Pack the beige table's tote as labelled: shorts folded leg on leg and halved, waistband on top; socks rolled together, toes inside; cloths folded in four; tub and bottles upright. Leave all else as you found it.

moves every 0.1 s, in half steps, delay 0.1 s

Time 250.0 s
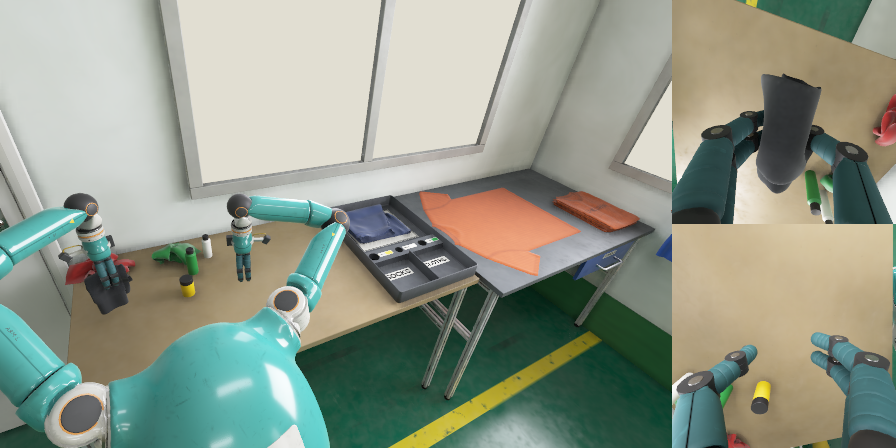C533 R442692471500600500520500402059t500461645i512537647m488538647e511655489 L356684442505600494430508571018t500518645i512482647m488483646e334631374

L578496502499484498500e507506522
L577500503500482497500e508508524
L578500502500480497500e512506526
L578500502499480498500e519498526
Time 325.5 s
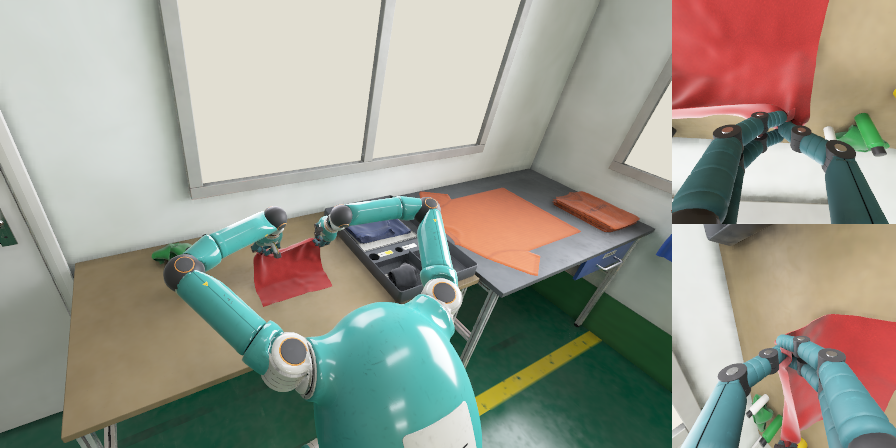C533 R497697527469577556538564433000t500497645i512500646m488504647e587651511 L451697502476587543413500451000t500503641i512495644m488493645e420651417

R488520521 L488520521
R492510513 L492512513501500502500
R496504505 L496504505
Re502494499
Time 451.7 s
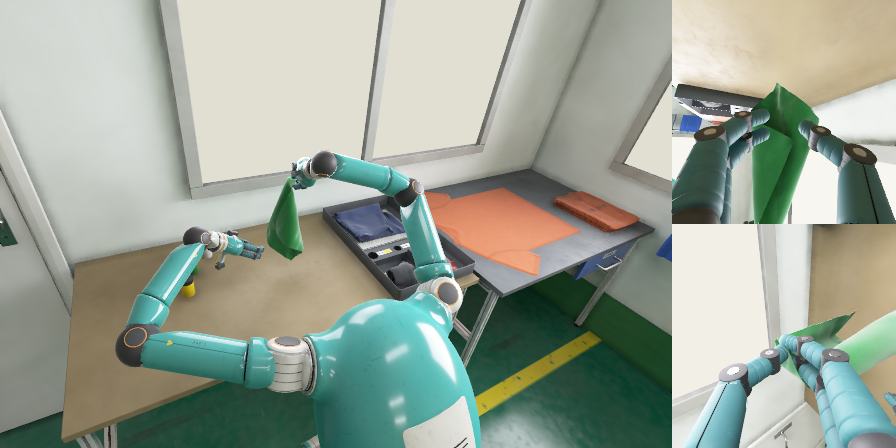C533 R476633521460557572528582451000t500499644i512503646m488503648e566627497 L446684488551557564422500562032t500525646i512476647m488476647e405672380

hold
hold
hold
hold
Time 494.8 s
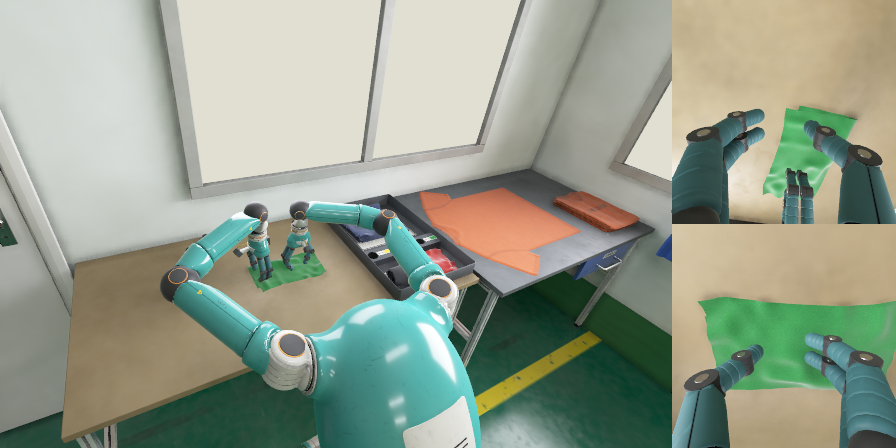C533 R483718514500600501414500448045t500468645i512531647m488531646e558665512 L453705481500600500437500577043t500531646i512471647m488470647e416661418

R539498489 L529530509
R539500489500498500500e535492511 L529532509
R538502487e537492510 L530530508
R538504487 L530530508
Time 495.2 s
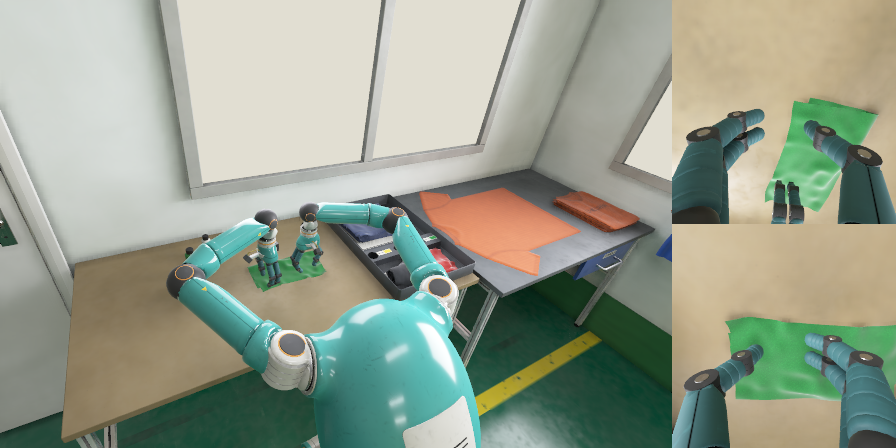C533 R492718511499600501415500447045t500468645i512531647m488531646e566664514 L459712483499600500437500577043t500531646i512471647m488470647e418663422

R539508489 L528532507
R535510490 L522536506
R524520492 L512540503
R512528496 L503540500
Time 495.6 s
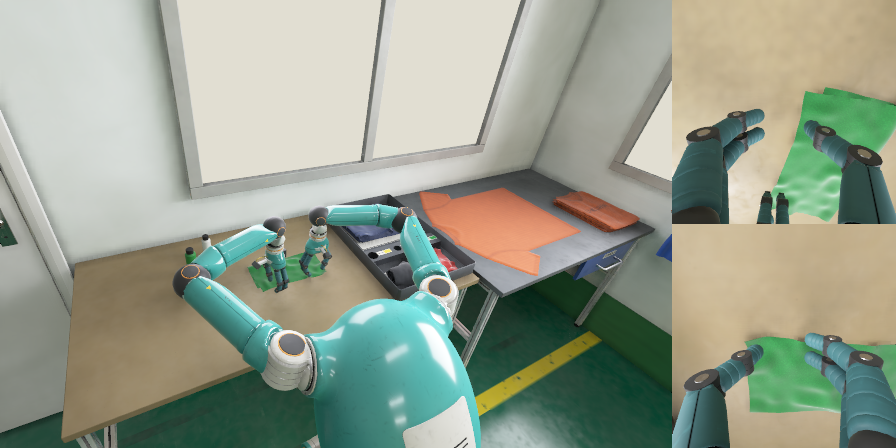C533 R499721509499600501415500447045t500468645i512531647m488531646e573665516 L464720484499600500437500577043t500531646i512471647m488470647e419667425

R504526499 L499532498
R502518499 L500520500
hold
R500502500 L500502500
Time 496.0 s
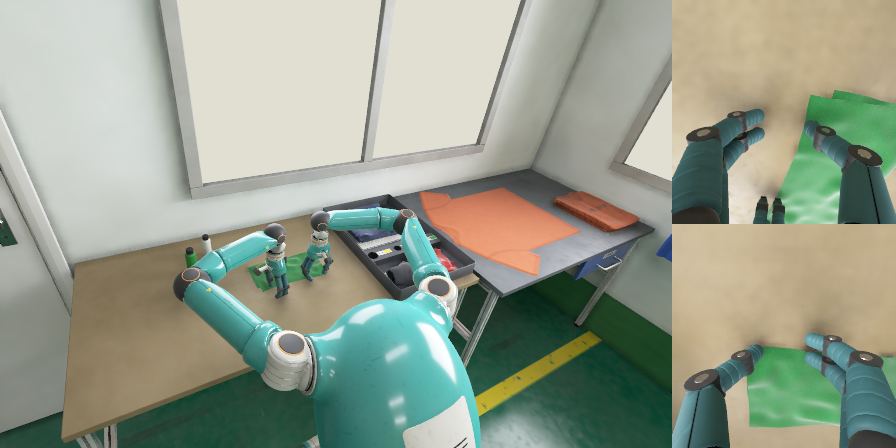C533 R500725509500600501415500447045t500468645i512531647m488531646e574667517 L464725484500600500437500577043t500531646i512471647m488470647e418669425

hold
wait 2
R500504500 L500502500
R500506503 L498504501
R500506503 L498506501
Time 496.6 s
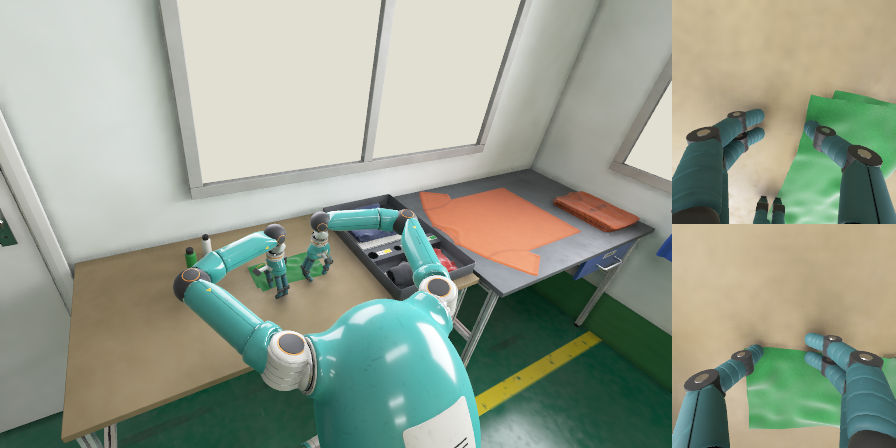C533 R499726509500600501415500447045t500468645i512531647m488531646e574668517 L464725484500600500437500577043t500531646i512471647m488470647e418670425

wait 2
L500504500
hold
L500502500
Rt500499500
hold
R498502501 L500502503
R496502505 L498502507t500500499
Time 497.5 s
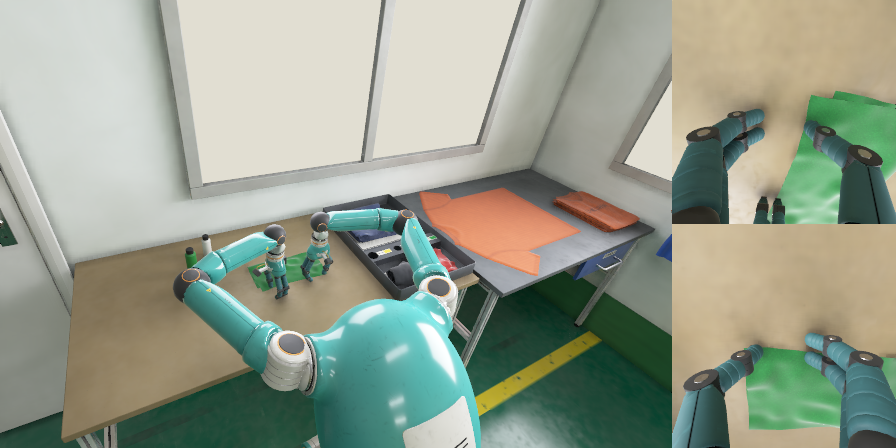C533 R499726509500600501415500447046t500468645i512531647m488531646e574668517 L464726485499600500437500577043t500531646i512471647m488470647e418670425

R496502508 L496502508
R496502508 L495502506
R496502508 L496502505t500501500
R496502508 L496502505
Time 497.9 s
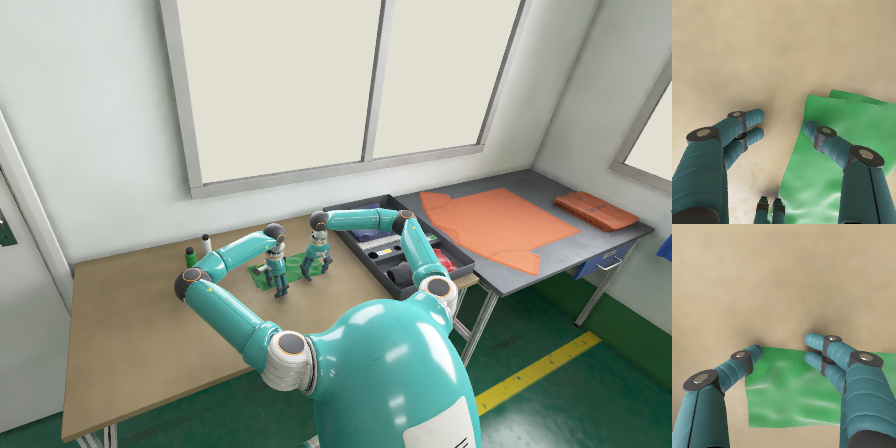C533 R498726511500600501415500447046t500468645i512531647m488531646e573668517 L463726486500600500437500577044t500531645i512471647m488470647e419670426

R496502505 L495502506t500500501
R496502505m500501501 L496502508
R496502508 L496502508
R496502508 L495502506
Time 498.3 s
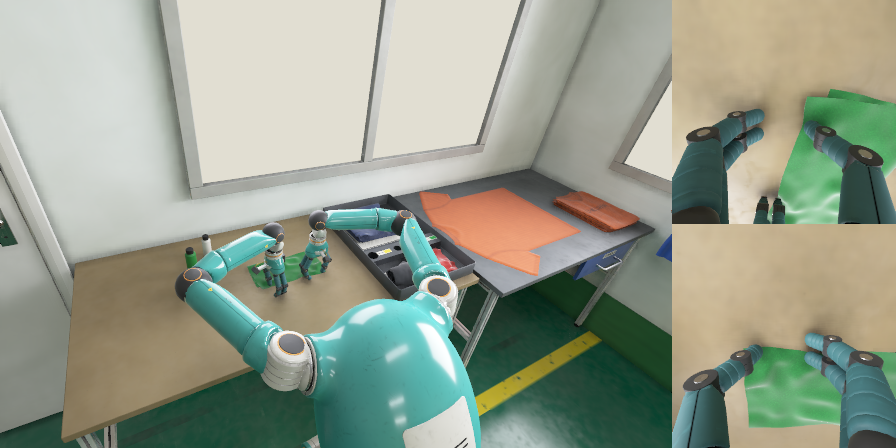C533 R498726512500600501415500447046t500467645i512531647m488531647e572668516 L462726487500600500437500577044t500531646i512471647m488470647e419670426

R496502508 L495502506
R496502508 L496502505
L498502504m500501500
Lt500501500
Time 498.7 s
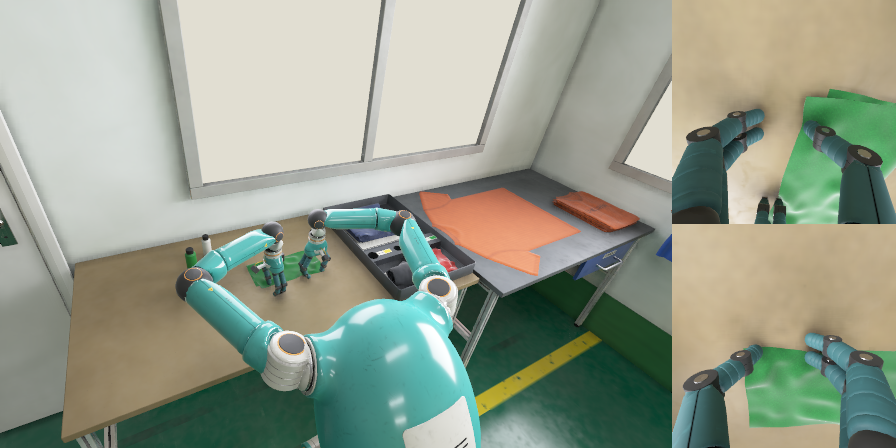C533 R497726513499600500416500446046t500467645i512531647m488531647e572668516 L462726488500600500437500577043t500531646i512471647m488470647e419670427

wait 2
R501494502 L500492500
R501482502 L502482499m500502500
R498470501m500500499 L500468497m500501500
R493464500500502500500i500499500m500498499 L495460494m500499500
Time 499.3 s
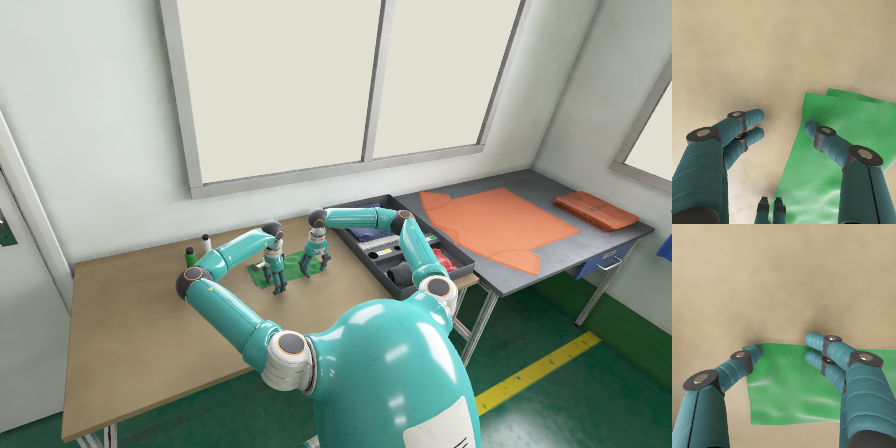C533 R497723513500600501415500447047t500467645i512531647m488532647e572667516 L462723488500600500437500577044t500531646i512471647m488471647e419669427

R480470503499504498500t500504500i500497500m500496499 L486460491m500499500
R468478506499504498500t500502500i500499500m500498500 L479464488
R461486508500504500500t500504500i500497500m500498500 L474470484
R460490510500504500500t500501500i500499500 L471474481
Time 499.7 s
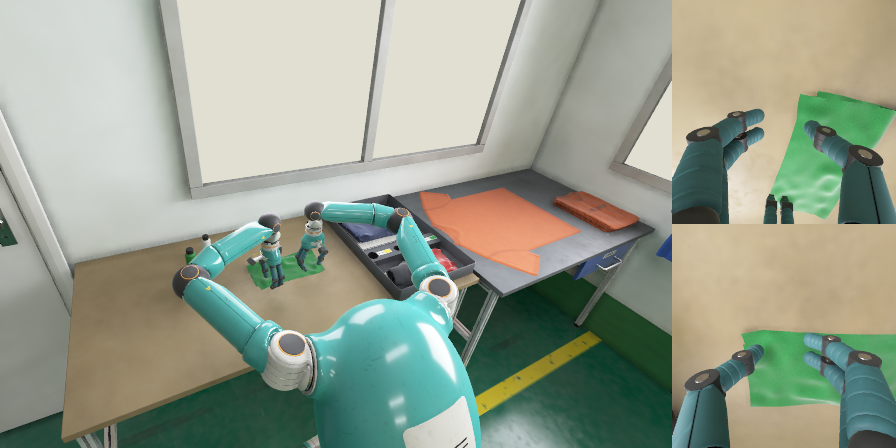C533 R492717514500600500414500449042t500470645i512529647m488529646e565665514 L458715486500600500437500577044t500531646i512471647m488470647e418665423

R459494508500504500500i500499500 L471474481
R459498508500504500500t500499500i500501500 L470472482
R460500510 L472470486
R458502511 L473468487
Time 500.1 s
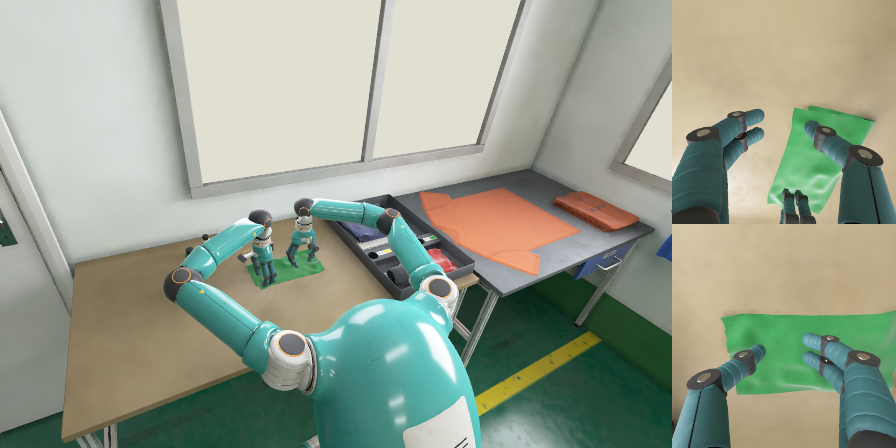C533 R483716516501600499413500451041t500470645i512528647m488529646e555665511 L452709482500600500437500577044t500531646i512471647m488470647e415663417

R458504511 L473468490
R459506508 L472468493
R460510507 L472466496
R463514507501500502500 L473464500
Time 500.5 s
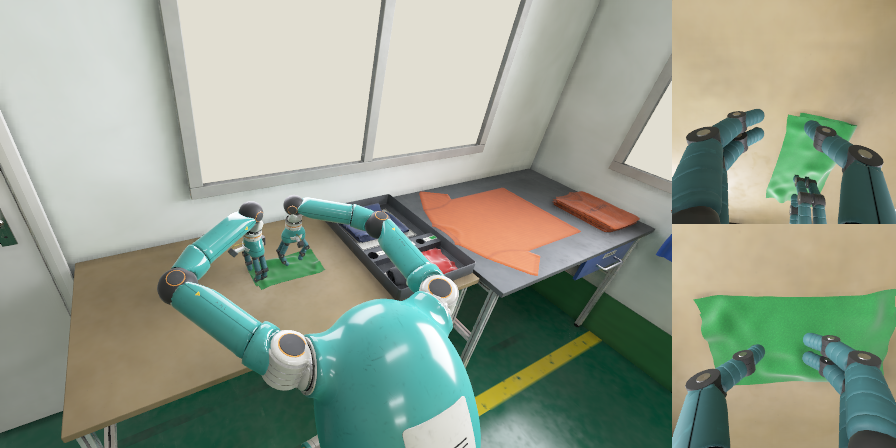C533 R473718519501600499413500451042t500470645i512529647m488529646e546667506 L445700480500600500437500577044t500531646i512471647m488470647e414660414

R478526507 L474466502
R492536503e499510498 L477468502
R500532500e502506503 L482474503
R502518499e505508504 L490484503
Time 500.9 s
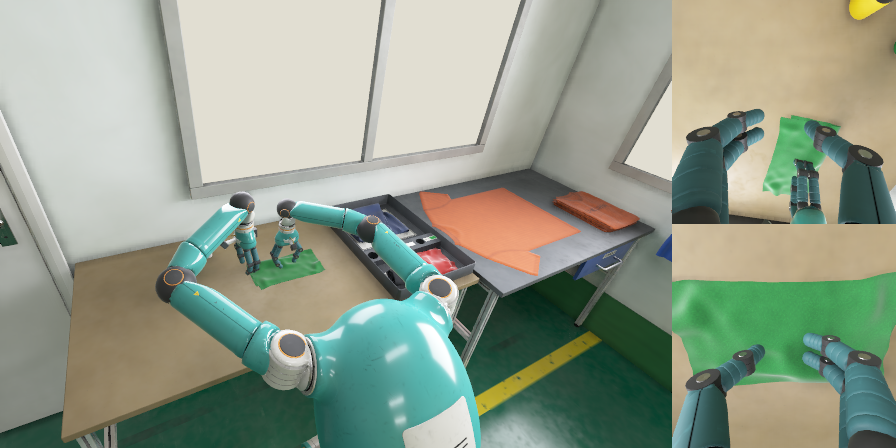C533 R470723520500600500413500451042t500470645i512529647m488529646e543669505 L440694480500600500437500577044t500531646i512471647m488470647e415657414

R500508500
L497498500
hold
hold
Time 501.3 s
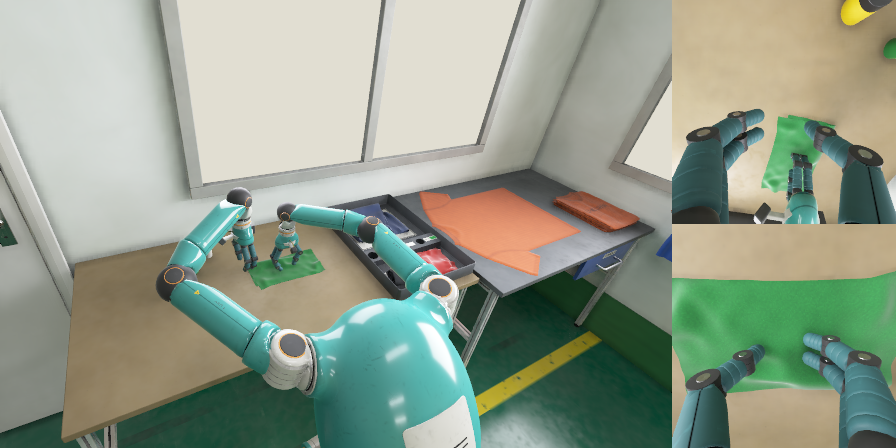C533 R470725520500600500413500451042t500470645i512529647m488529646e543670505 L439692480500600500437500577044t500531646i512471647m488470647e415657414

hold
R500504500
R500506500
R500508500
R500508500
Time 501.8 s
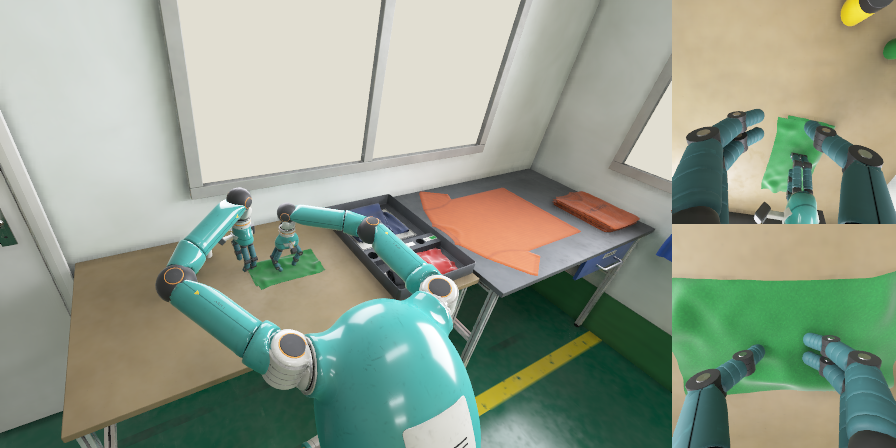C533 R470726520500600500413500451042t500470645i512529647m488529646e543670505 L439692480500600500437500577044t500531646i512471647m488470647e415657414

R502510499m500501500
hold
hold
R500508500
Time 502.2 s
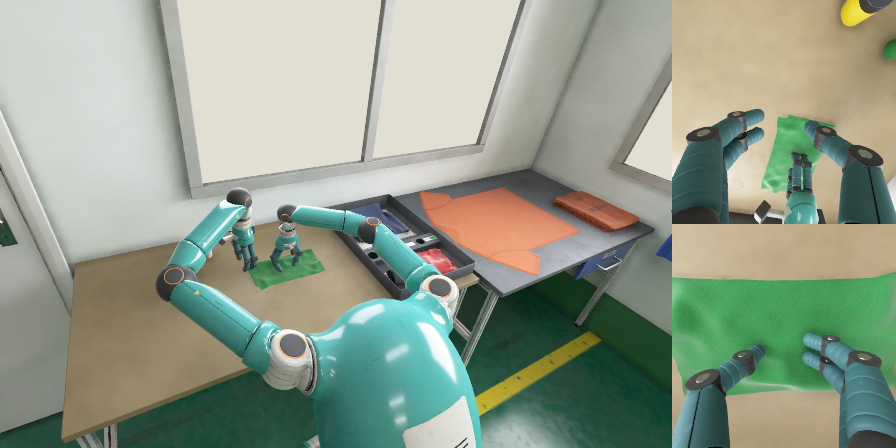C533 R470726520500600500413500451042t500470645i512529646m488529646e543670505 L439692480500600500437500577044t500531646i512471647m488470647e415657414

Rt500506499i500496499m500496499
Rt500512497i500491498m500491498
Rt500516495i500487497m500488497
Rt500516495i500486497m500487497
R500506500t500511497
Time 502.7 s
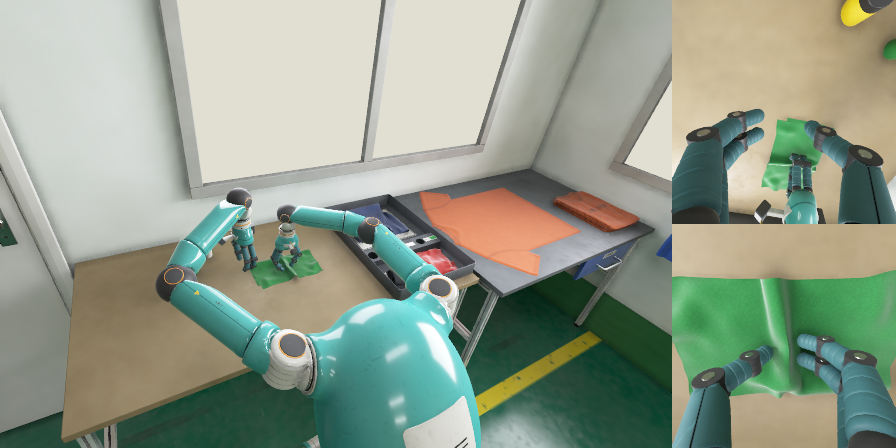C533 R470727520500600500413500451013t500486640i512516643m488516643e543671505 L439693480500600500437500577044t500531646i512471647m488470647e415657414

Rt500503500i500496500m500496500
R500506500t500498503i500500502m500500502
Rt500495504i500502503m500502503
Rt500495503i500503503m500503503
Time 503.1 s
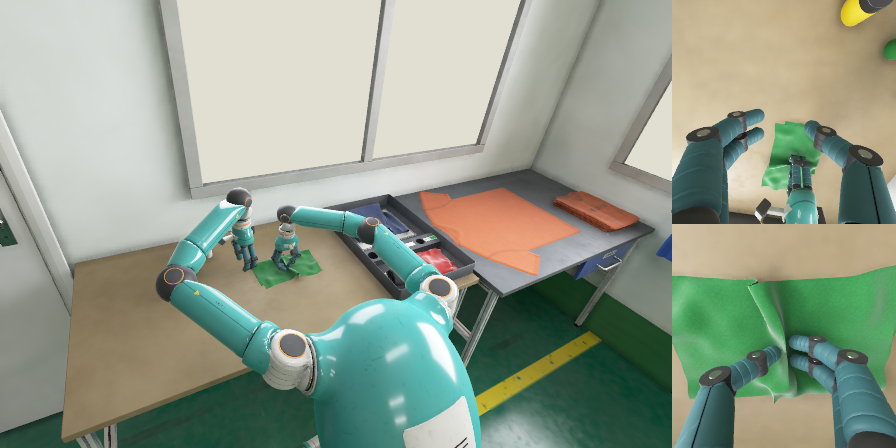C533 R470727519500600500413500451009t500488642i512513644m488513643e543671505 L439692480500600500437500577044t500531646i512471647m488470647e415657414

R503508500
Rt500495502i500505502m500504502
Rt500492503i500507502m500507502
Rt500491503i500509502m500508502
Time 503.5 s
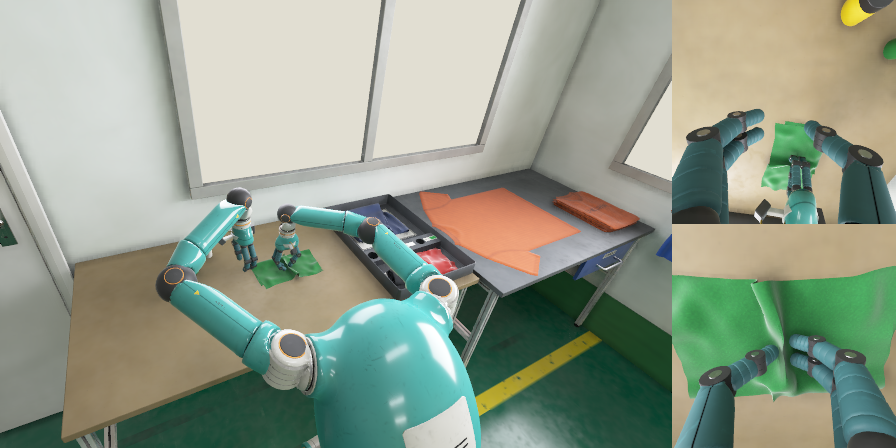C533 R470726520500600500413500451012t500485643i512515645m488515645e543671505 L439692480500600500437500577044t500531646i512471647m488470647e415657414

R500510500t500490503i500509502m500509502
R500510500t500490503i500508502m500508502
R501508502t500490503i500507502m500507502
Rt500491502i500506502m500506502
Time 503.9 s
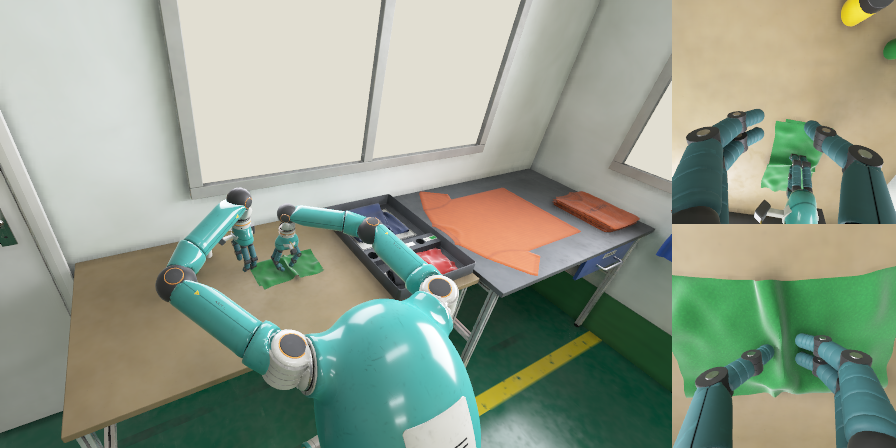C533 R470726519500600500413500451027t500478645i512522647m488522646e543670505 L439692480500600500437500577044t500531646i512471647m488470647e415657414

Rt500496501i500503501m500503501
Rt500503499i500497499m500498499
R500508500t500510497i500493498m500494498
Rt500514496i500489497m500490497
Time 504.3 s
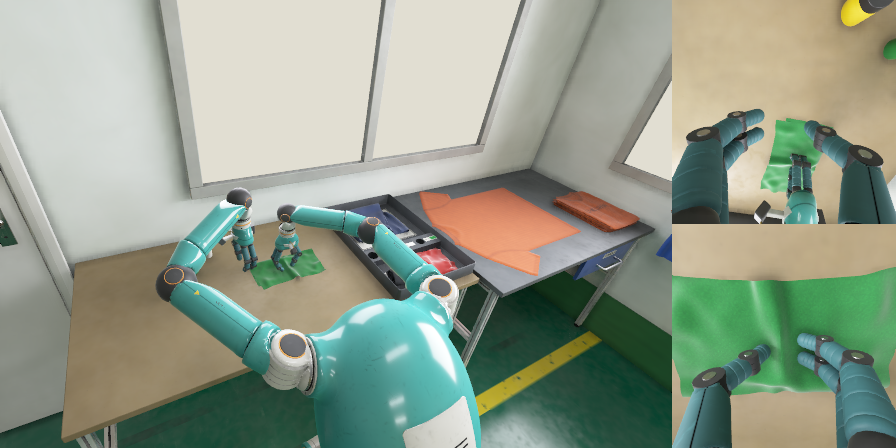C533 R470726519500600500413500451025t500479644i512521646m488521646e543670505 L439692480500600500437500577044t500531646i512471647m488470647e415657414

Rt500516494i500488496m500488496
R501506502t500516494i500487496m500487496
Rt500509497i500492498m500492498
R500504500t500502501i500497501m500497501
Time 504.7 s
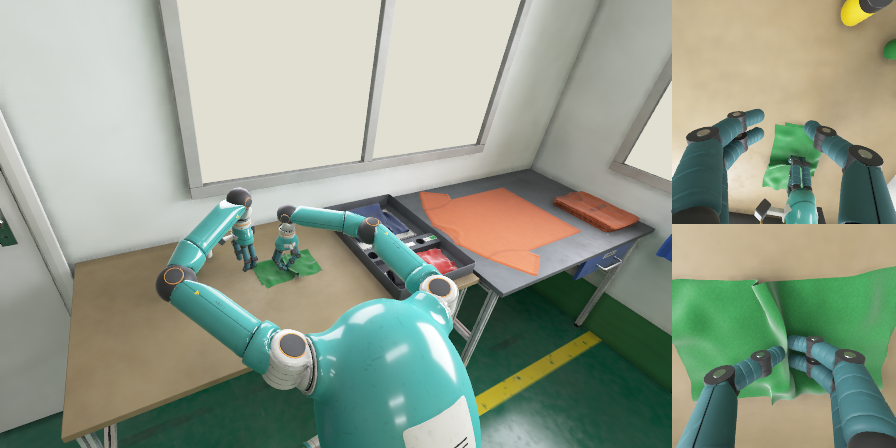C533 R470727520500600500413500451001t500492641i512510643m488511643e543671505 L439692480500600500437500577044t500531646i512471647m488470647e415657414

R500506500t500498502i500500501m500499501
Rt500497503i500501502m500501502
R501508502t500497502i500502502
Rt500497502i500503502m500502502
Rt500497502
Rt500496502i500504502m500503502
Rt500495502m500505502
R500508500t500493503i500505503m500504503
Rt500496502i500502502m500502502
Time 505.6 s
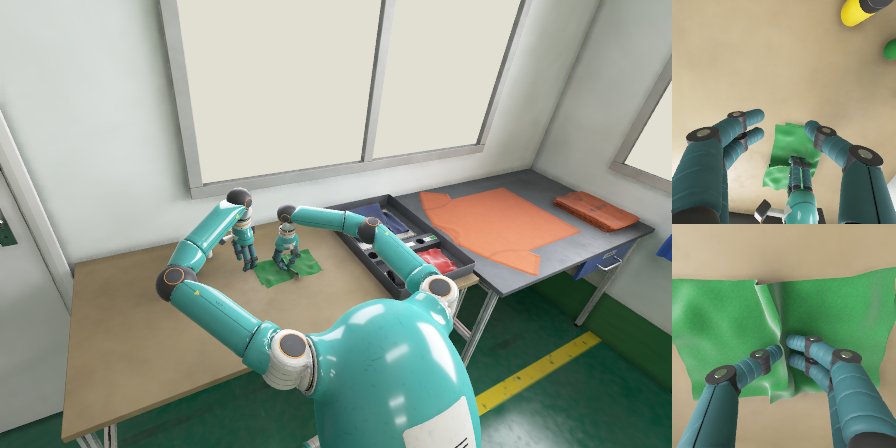C533 R470726520500600500413500451006t500488644i512511645m488512645e543671505 L439692480500600500437500577044t500531646i512471647m488470647e415657414

R500508500t500501500i500500501m500500501
Rt500508497i500495498m500496498
Rt500511496i500493498m500493498
Rt500511495i500492497m500493497
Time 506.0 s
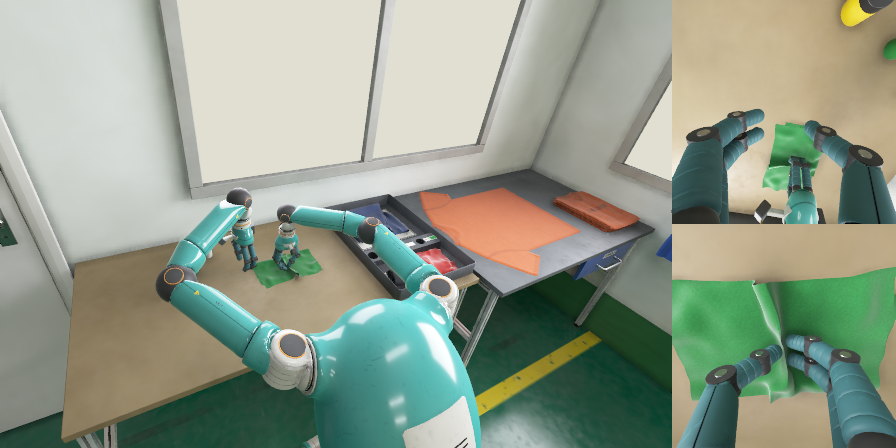C533 R470726519500600500413500451001t500492643i512509645m488510644e543671505 L439692480500600500437500577044t500531646i512471647m488470647e415657414

R503506500t500513494i500490496m500490496
Rt500515492i500488495m500487495
Rt500517491i500486494m500486494
R500508500
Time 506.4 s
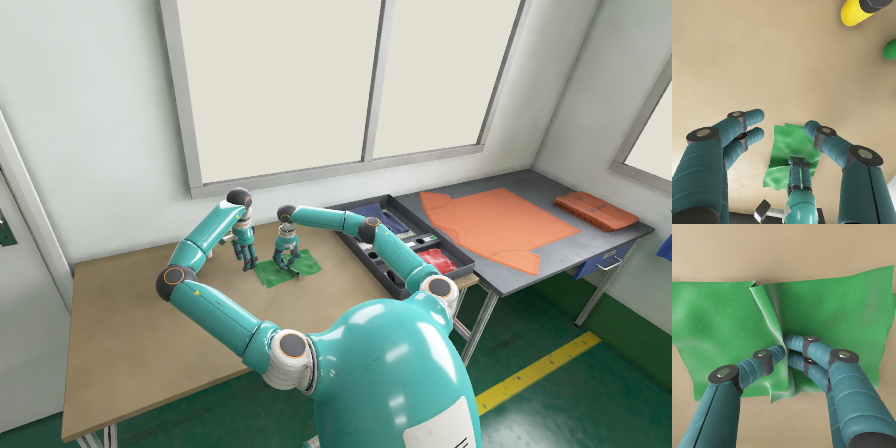C533 R470726519500600500413500451000t500493643i512508644m488510644e543671505 L439692480500600500437500577044t500531646i512471647m488470647e415657414

Rt500517491m500486494
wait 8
R500498500
R501496502
R498492501
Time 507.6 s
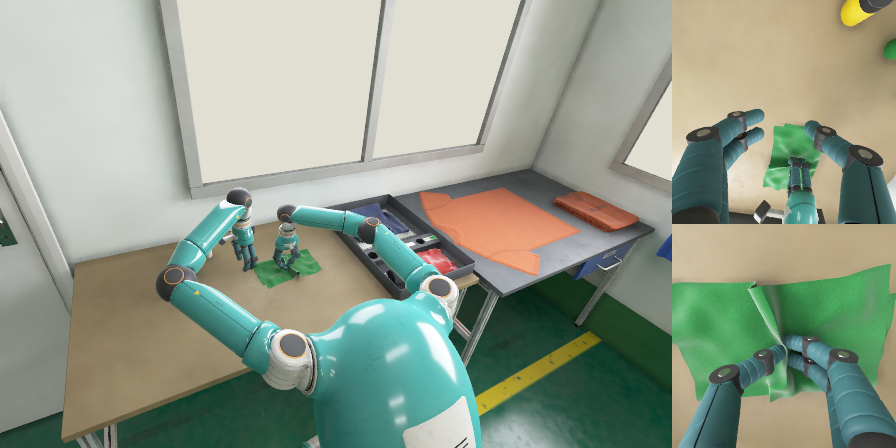C533 R470726520500600500413500451000t500494643i512508645m488509645e543670505 L439693480500600500437500577044t500531646i512471647m488470647e415657414

R500486500t500517491m500485494
R502474499
R502466499i500485493
R502462499
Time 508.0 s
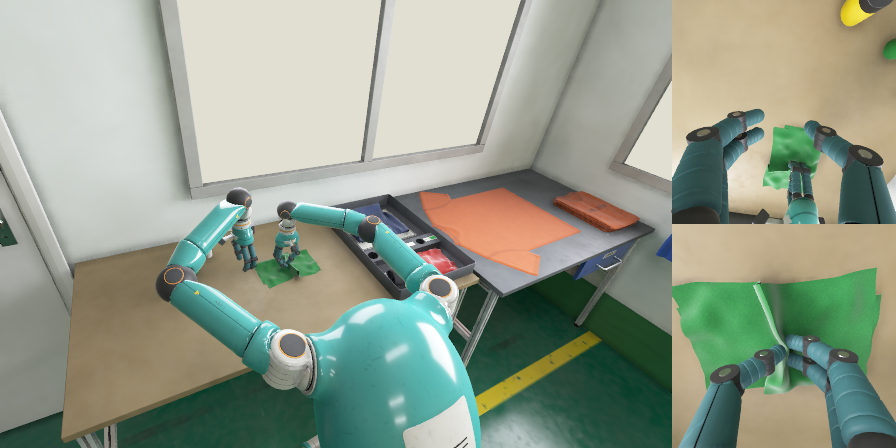C533 R470720519500600500413500451000t500494643i512509645m488509645e543668505 L439692480500600500437500577044t500531646i512471647m488470647e415657414

R502462499t500517490
R499462498
R499462498
R502462499
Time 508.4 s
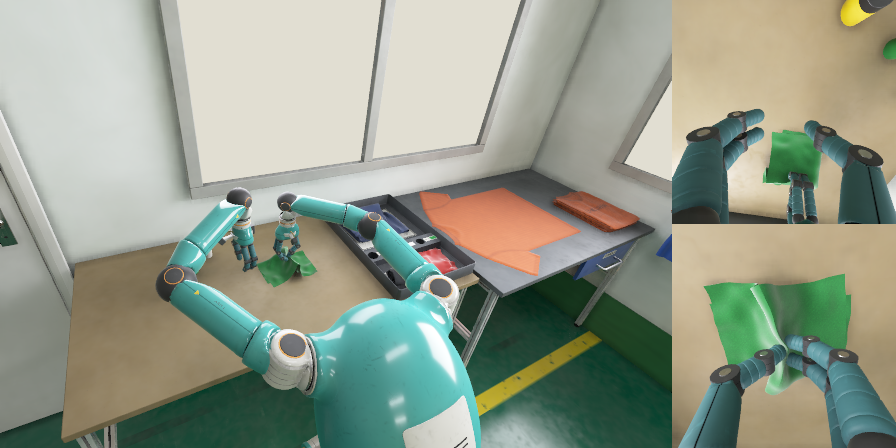C533 R470711519500600500413500452000t500494643i512509645m488509645e542664503 L439692480500600500437500577044t500531646i512471647m488470647e415657414

R503462498
R505456494500496500500
R509450489500492500500e506466495
R512450486500492500500
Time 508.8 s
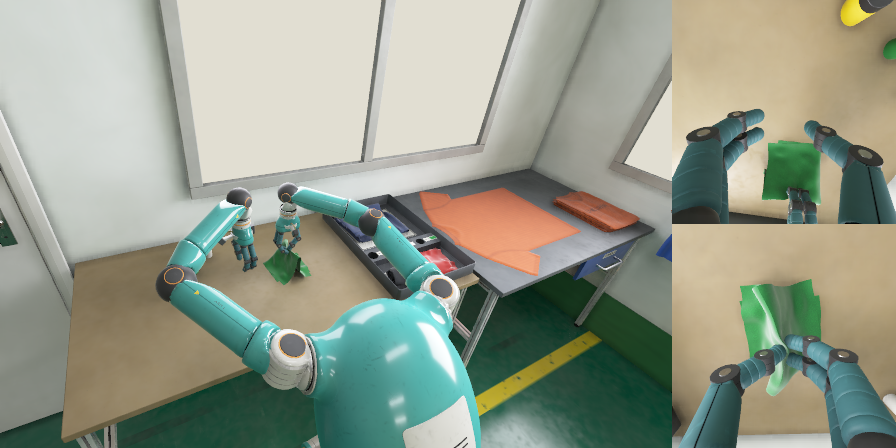C533 R472701517500600500414500448000t500494643i512509645m488508645e543658502 L439693480500600500437500577044t500531646i512471647m488470647e415657414

R512450486500490500500
R511450487499490498500
R511450487499492498500
R509448486500490500500
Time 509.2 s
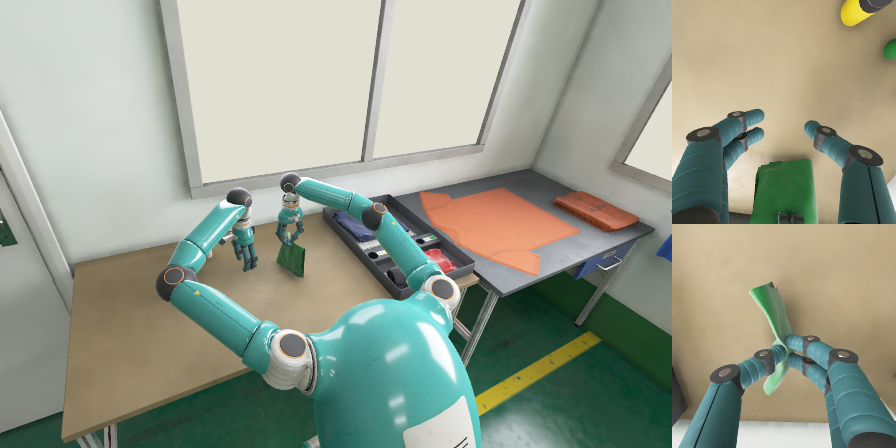C533 R474691515500600499418500443000t500494643i512509645m488508645e544653501 L439692480500600500437500577044t500531646i512471647m488470647e415657414

R512450486500490500500
R515460484500488500500
R517474483500486500500
R520478483500486500500e522476503
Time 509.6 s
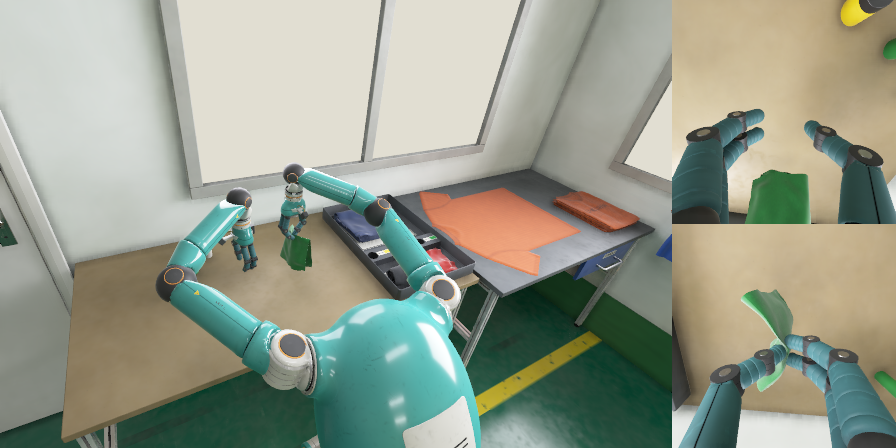C533 R477682511500600500424500436000t500494643i512509645m488508645e547649501 L439692480500600500437500577044t500531646i512471647m488470647e415657414

R520478483500486500500e523470501
R520476480499484498500e522476499
R519480481499486498500
R510488490500492500500
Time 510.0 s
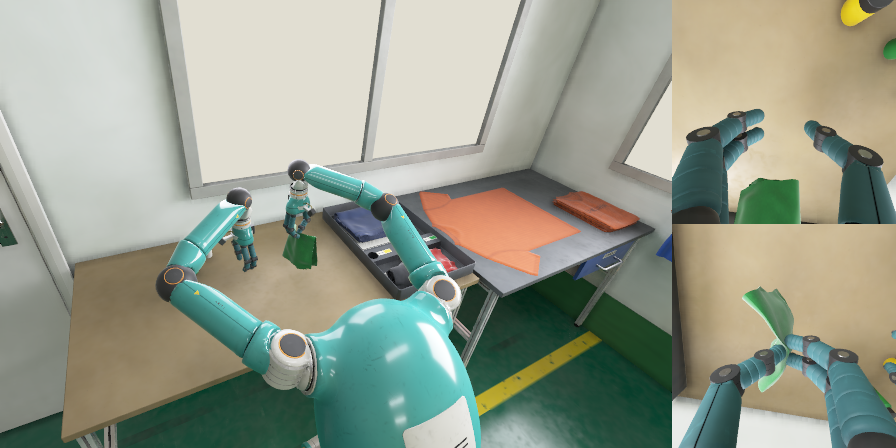C533 R482677507500600500432500427000t500494643i512509645m488508645e551643501 L439692480500600500437500577044t500531646i512471647m488470647e415657413

R503496498
hold
hold
hold
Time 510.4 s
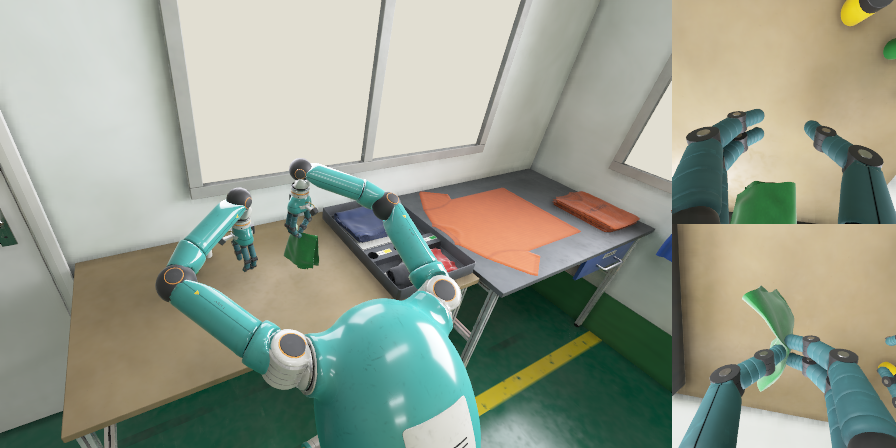C533 R482677506500600500432500427000t500494643i512509645m488508645e552643501 L439693480500600500437500577044t500531646i512471647m488470647e415657414

hold
hold
hold
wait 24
L489500498500498500500i500499500m500499500
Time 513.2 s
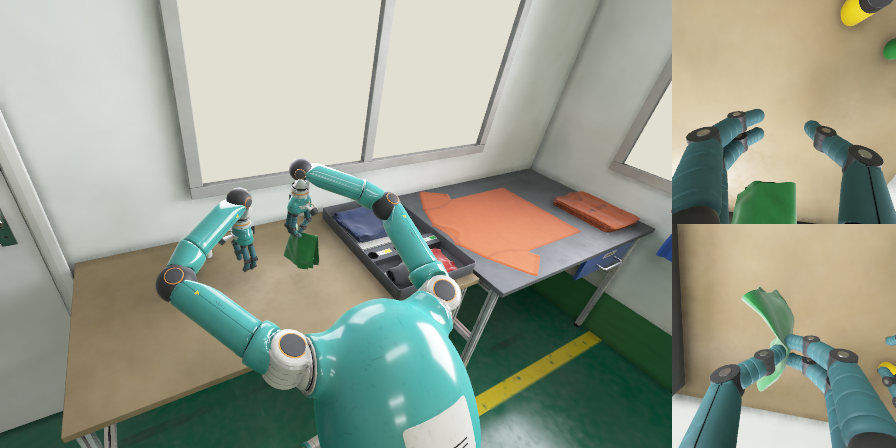C533 R482677506500600500432500427000t500494643i512509645m488508645e552643501 L439692480500600500437500577044t500531646i512471647m488470647e415657414

L476502498500494500500t500502500i500497500m500497500e496496488
L461504494500492500500e494494482
L451504491500492500500t500504500i500496500m500496500
L447504492500492500500
